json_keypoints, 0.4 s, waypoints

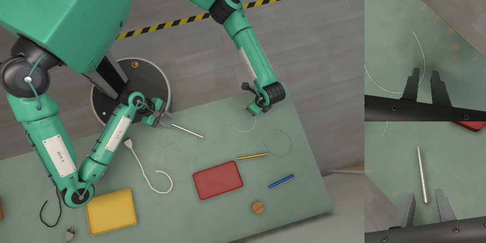R 432 -117 867, 68 6 -73, 9 -100 1, 34. L 719 124 835, -3 -2 -100, 28 96 -2, 20. Camera 566 -242 1824, -9 16 -98, 87 49 0
{"right": {"points": [350.2, -123.9, 954.4, 429.4, -90.2, 866.6, 434.3, -143.8, 866.9]}, "left": {"points": [722.3, 125.5, 954.7, 724.3, 142.8, 834.3, 713.2, 104.5, 835.2]}}

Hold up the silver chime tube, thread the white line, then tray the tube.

{"right": {"points": [350.0, -123.6, 954.5, 429.2, -89.9, 866.7, 434.1, -143.5, 867.1]}, "left": {"points": [727.1, 123.9, 939.4, 730.5, 140.8, 819.0, 719.1, 102.7, 819.9]}}
